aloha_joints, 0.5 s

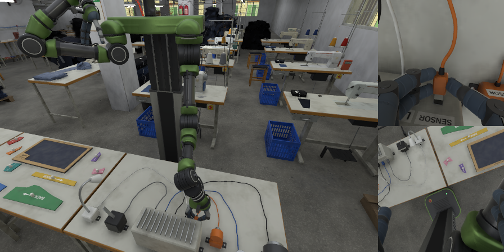R joints 47 96 141 -48 104 36, 239 -232 1529, 28 -1 -96, -32 -94 -8, 126, tips 0 -75 146, 12 74 147, -12 74 147. L joints 10 29 62 -33 -79 -98, 654 366 868, 9 -10 -99, 6 99 -10, 11, tips 0 13 143, 12 -15 146, -12 -15 146. Torso joints 701. Base. Camera 1058 434 1646, -81 -19 -56, -21 98 -2
[0.178, 0.499, 1.081, -0.574, -1.371, -1.710, 0.09, 0.000, 0.013, 0.143, 0.012, -0.015, 0.146, -0.012, -0.015, 0.146, 0.822, 1.678, 2.466, -0.831, 1.815, 0.635, 1.00, 0.000, -0.075, 0.146, 0.012, 0.074, 0.147, -0.012, 0.074, 0.147, 0.701, 0.000, 0.000, 0.000]

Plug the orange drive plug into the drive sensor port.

[0.171, 0.554, 0.991, -0.579, -1.345, -1.684, 0.00, 0.000, -0.017, 0.125, 0.012, 0.014, 0.131, -0.012, 0.013, 0.132, 0.820, 1.677, 2.466, -0.832, 1.817, 0.636, 1.00, 0.000, -0.075, 0.146, 0.012, 0.074, 0.147, -0.012, 0.074, 0.147, 0.701, 0.000, 0.000, 0.000]
